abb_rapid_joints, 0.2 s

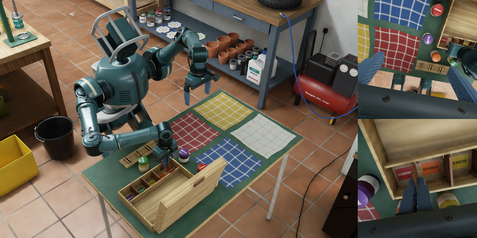R joints 86 30 -83 92 -93 95 -119, 487 -113 80, -1 1 -100, 0 -100 -1, 4. L joints 140 3 -128 51 -33 102 -144, 499 68 381, 0 0 -100, 0 -100 0, 110. Torso joints 266. Base. Camera 1367 -840 1333, -56 51 -65, 68 73 0
T_ROB_R: MoveAbsJ [85.6,30.1,-82.6,91.8,-93.1,95.2,-118.9], vmax, fine, tool0;
T_ROB_R: g_MoveTo 4.0;
T_ROB_L: MoveAbsJ [140.3,3.2,-128.0,51.0,-32.7,101.7,-143.9], vmax, fine, tool0;
T_ROB_L: g_MoveTo 110.0;
Set_torso [265.6];
Set_base [0.0,0.0,0.0];

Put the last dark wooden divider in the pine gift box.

T_ROB_R: MoveAbsJ [85.1,30.1,-82.8,91.8,-93.5,94.8,-119.0], vmax, fine, tool0;
T_ROB_R: g_MoveTo 0.0;
Set_base [-0.2,-0.1,0.0];
